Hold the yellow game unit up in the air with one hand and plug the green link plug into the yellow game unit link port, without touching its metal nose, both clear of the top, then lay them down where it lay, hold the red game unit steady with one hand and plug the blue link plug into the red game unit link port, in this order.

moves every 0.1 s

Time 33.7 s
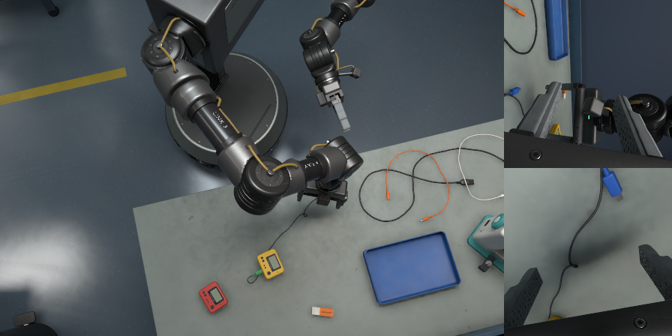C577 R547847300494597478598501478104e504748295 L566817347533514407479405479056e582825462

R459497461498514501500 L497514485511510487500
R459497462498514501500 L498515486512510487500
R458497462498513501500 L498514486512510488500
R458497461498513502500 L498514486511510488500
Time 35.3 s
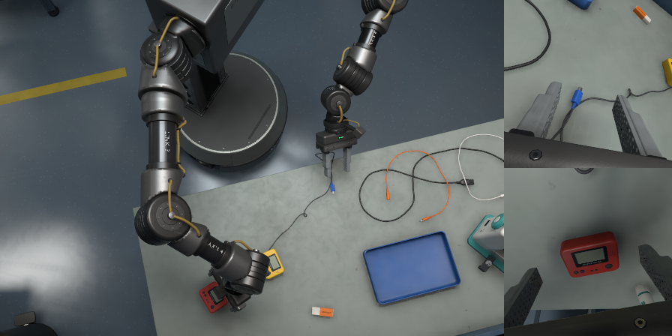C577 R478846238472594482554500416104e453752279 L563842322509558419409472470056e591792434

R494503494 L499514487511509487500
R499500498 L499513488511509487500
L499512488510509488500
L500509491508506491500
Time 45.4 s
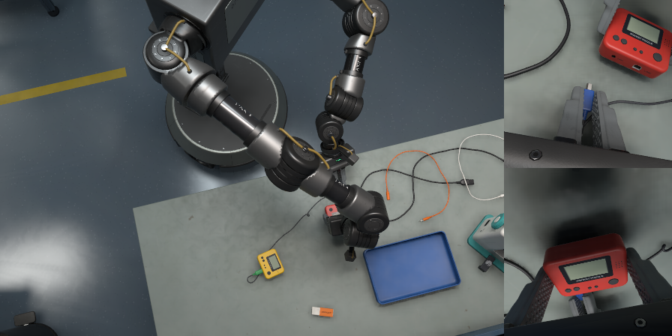C577 R565856295492594534402499480074e524770314 L568858315524570433408495461011e577793418

R502509502 L490495493500509498500
L488496491500512497500
R499501500 L486498490501513497500
L491500490501510498500
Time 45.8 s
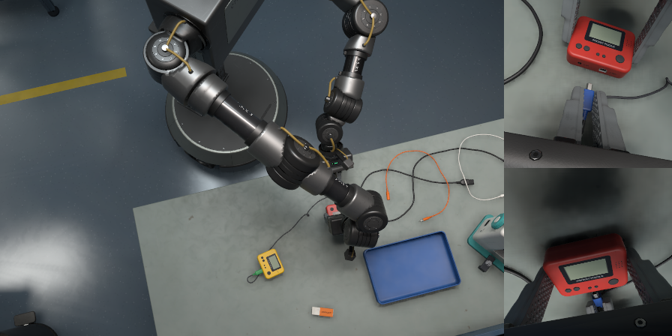C577 R566858295493594534402499481074e524772315 L563856311516570431403499476011e575790416

L496500490500506499500
L498500493
L499501496
L500501498
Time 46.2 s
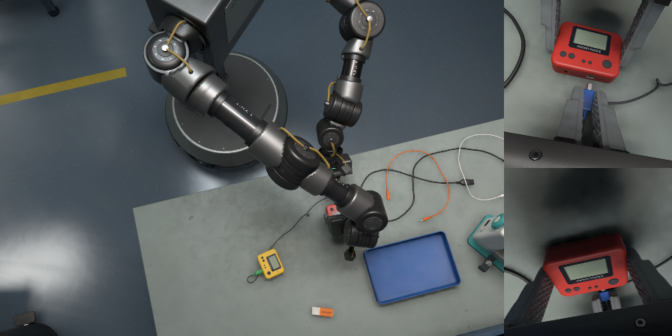C577 R566858295493594534402499481074e524772315 L562857308513570430402499481011e573789414

hold
hold
hold
L501499500
L502498498
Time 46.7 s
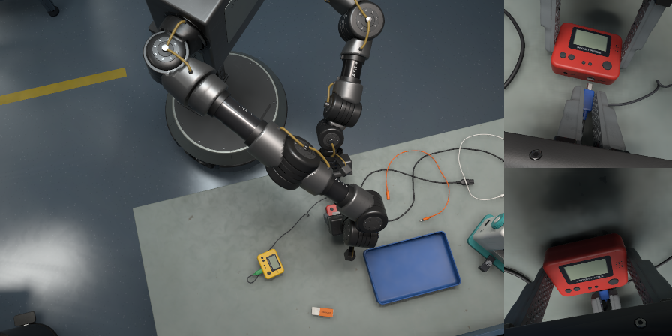C577 R566858295493594534402499481074e524772315 L562857307513570430402499481011e573789414

L502498496
L501499495
L500500495
L500500496
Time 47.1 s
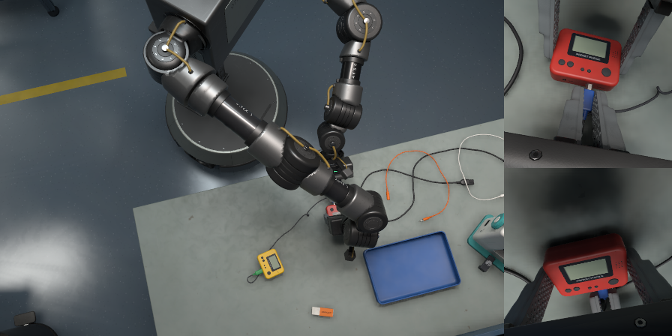C577 R566858295493594534402499481074e524772315 L562856305513570430402499481011e571789412

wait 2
L501500500500500500500
hold
L501500499
L501500497
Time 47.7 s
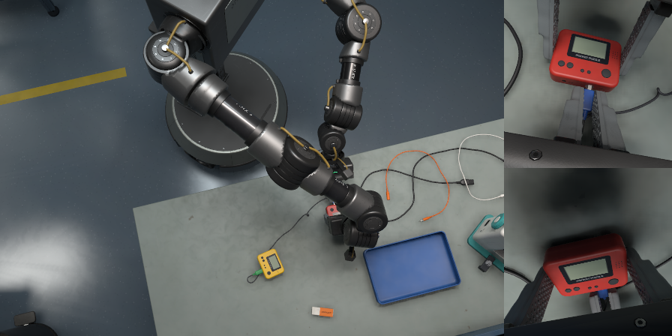C577 R566858295493594534402499481074e524772315 L562856305513571430402499482011e571788412

L501500495
L502500493
L502499491
L503499490
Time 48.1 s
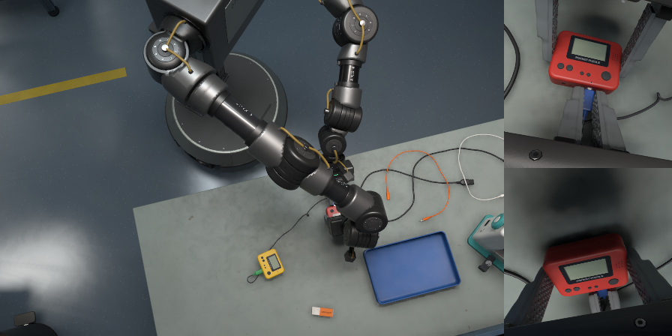C577 R566858294493594533402499481074e524772314 L563856303512571431402499482011e568788410

L503499491
L502499493
L502499495
L501499499
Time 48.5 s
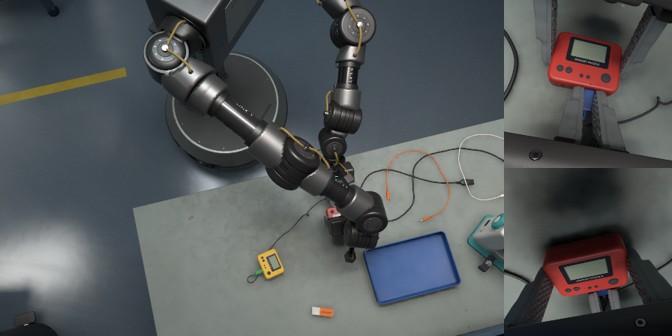C577 R566858293493595532402499481074e524772314 L563856302512572431402499482011e567788409

L500499503
L500499505
L499499507
hold
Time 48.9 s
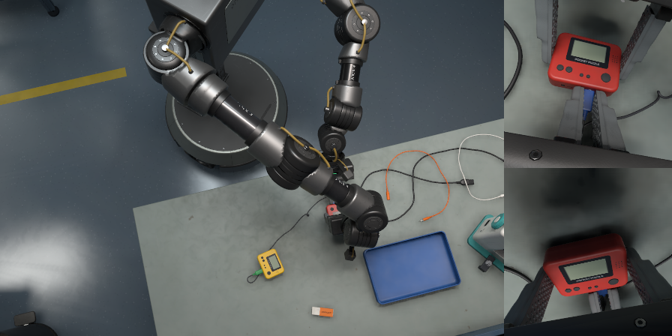C577 R566858296493594535402499481074e524772315 L562856304513570430402499481011e570788411

hold
hold
L499500501500500500521
hold
hold
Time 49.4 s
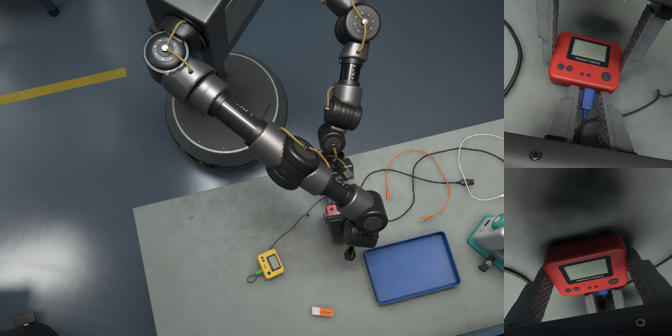C577 R566858295493594534402499481074e524772315 L562856304513570430402499481028e570789412

L500499501
L500497503
L499494508
R500498500 L498489516
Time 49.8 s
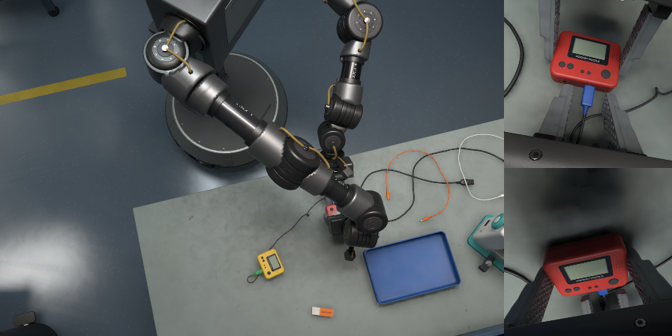C577 R566858295493594534402499481074e524772315 L562855306513570430402499481032e572788413

R500496500 L497482526
R496491500500499500500 L498478535
R488485500500497500500e486479479 L500479542
R476481498500493500500e472470465 L502481545
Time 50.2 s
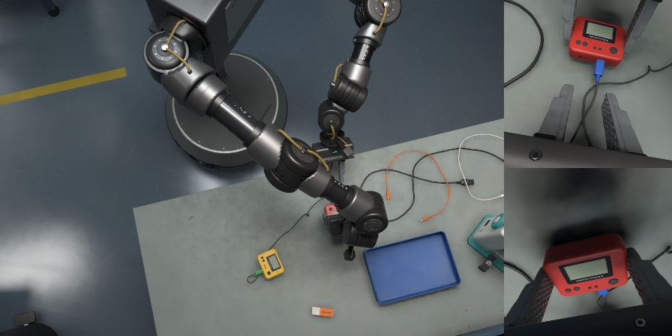C577 R564855295492594534402499479074e522767311 L562847320513570430402499481032e585785423

R462481496500488500500e461469458 L504483545
R452483495500485499500 L504486540
R448485495500483499500 L503490529
R447487493501483500500 L502495517
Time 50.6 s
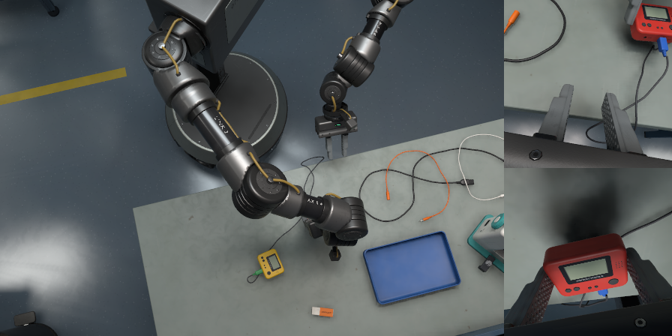C577 R545848293486594530409500459074e502756293 L563841336513570430402499481032e595783435

R448490490501483501500 L501498507
R448493485500484501500
R449496482500484501500
R450498480501484500500
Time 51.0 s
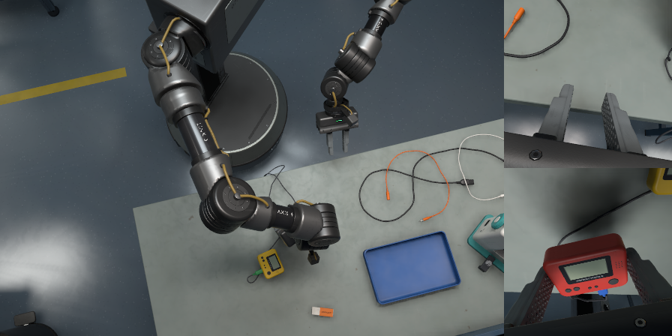C577 R524845288479594526421500439074e486750285 L564841338513570430402499481032e596782436

R449498479500484500500
R450499478500485501500
R453500475500485501500e474492494
R458503470500485500500e477497495
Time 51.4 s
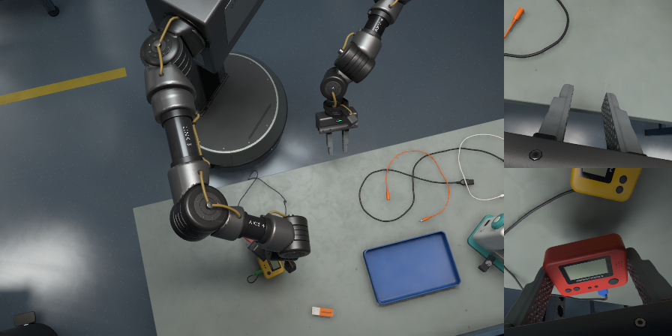C577 R502845278473594521437500422074e472747281 L564841338513570430402499481032e596782436

R462506464500485500500
R465508461500485501500
R467509458499484501500
R469510458499484500500
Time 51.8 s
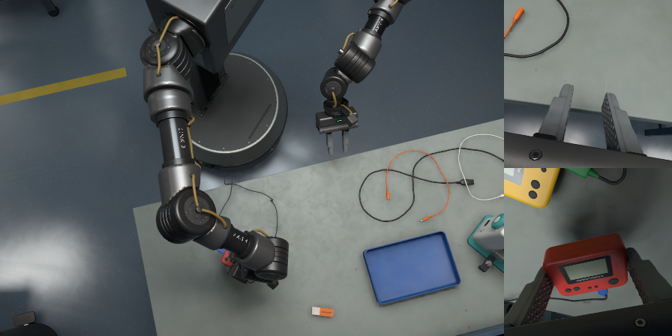C577 R486848262469594515457500410074e466749280 L564841338513570430402499481032e596782436

R471510458499484500500e494513498
R474511458499484500500e498518498 Le500496498
R481513461499484500500e503520499
R487513465499483500500e507519500
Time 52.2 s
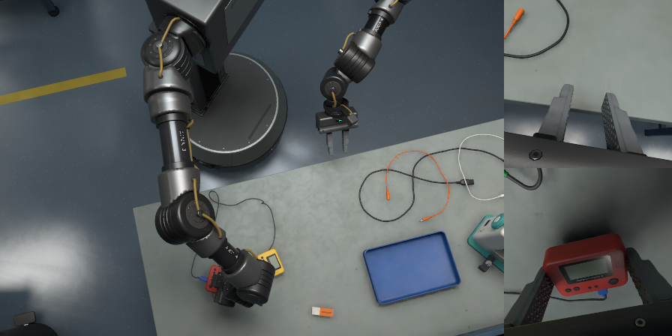C577 R475853244467594507479500402074e465755280 L564840338513570430402499481032e596781435

R491512471499482500500e505518500
R495509479499481500500e500513500
R498507489500482500500e496506500
R500504495500482500500e491500498
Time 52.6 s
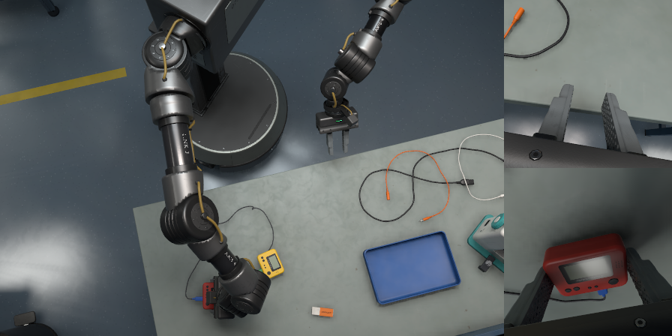C577 R472857235466594498506500400074e466761280 L564841338513570430402499481032e596781435

R500501499500482500500e485498498
R501499500500482499500
R500500500500482500500
R500501501500482500500e485497498
